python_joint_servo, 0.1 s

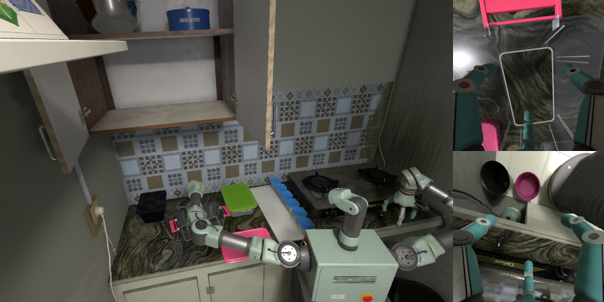R joints 138 77 -108 120 -120 141 81, 325 -400 1014, 0 0 -100, 0 100 0, 118, tips 0 -67 147, 58 34 146, -58 34 146. L joints 126 80 -119 74 -136 119 -2, 396 677 921, 0 17 -98, 69 72 13, 118, tips 0 67 147, 58 -33 147, -58 -33 147. Torso joints 245. Base. Camera -636 398 1864, 90 6 -43, 4 -100 -4
right.servo_j([2.412, 1.336, -1.890, 2.090, -2.097, 2.455, 1.418])
right.gripper.move(0.118)
right.move_thumb(0.000, -0.067, 0.147)
right.move_index(0.058, 0.034, 0.146)
right.move_middle(-0.058, 0.034, 0.146)
left.servo_j([2.200, 1.388, -2.072, 1.284, -2.378, 2.077, -0.040])
left.gripper.move(0.118)
left.move_thumb(0.000, 0.067, 0.147)
left.move_index(0.058, -0.033, 0.147)
left.move_middle(-0.058, -0.033, 0.147)
torso.move(0.245)
base.move(0.000, 0.000, 0.000)

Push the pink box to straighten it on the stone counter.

right.move_thumb(0.000, -0.068, 0.146)
right.move_index(0.058, 0.033, 0.146)
right.move_middle(-0.058, 0.033, 0.146)
left.servo_j([2.192, 1.404, -2.064, 1.216, -2.429, 2.041, 0.008])
